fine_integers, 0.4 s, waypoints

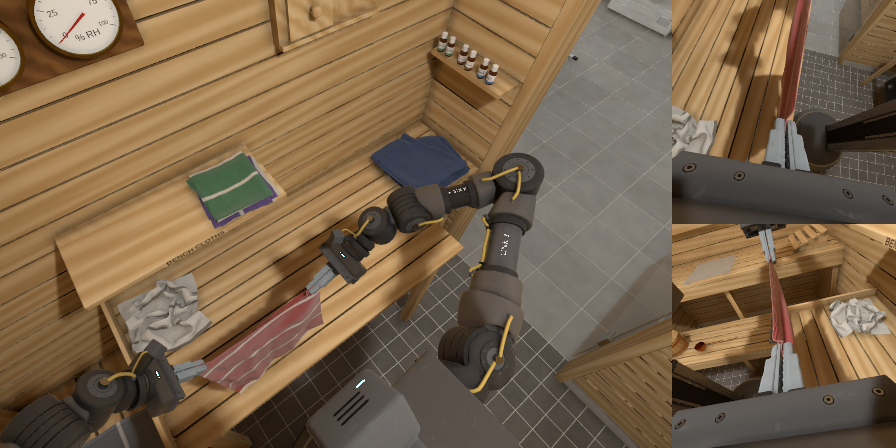R 408 -159 354, 7 88 -47, 100 -7 2, 2. L 427 136 357, -4 -65 -76, -100 7 -1, 2. Base. Camera 122 47 1189, 39 -37 -85, -66 -75 2
40809,-15871,35371,-16196,-15274,-9875,191,42671,13610,35659,17395,-18741,6519,193,0,0,0

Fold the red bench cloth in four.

44265,-16202,32615,-15946,-16007,-10787,0,46124,13500,33028,17348,-19421,7551,28,-2,0,12
